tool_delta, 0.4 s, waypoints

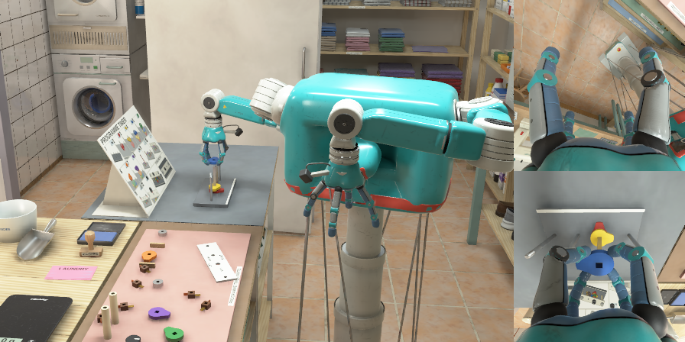R -146 765 2119, 0 100 1, -77 0 -63, 38, tips 0 -25 123, 25 0 123, 0 26 123, -26 0 122. L 178 572 1237, 0 100 0, -94 0 35, 126, tips 0 73 123, 73 0 123, 0 -73 123, -73 0 123. Base. Camera 902, 0 35 93, 100 0 0

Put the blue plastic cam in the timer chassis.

R501499529500500499485t500506498i492500497m498491497r509500497 L500500500 B500500500
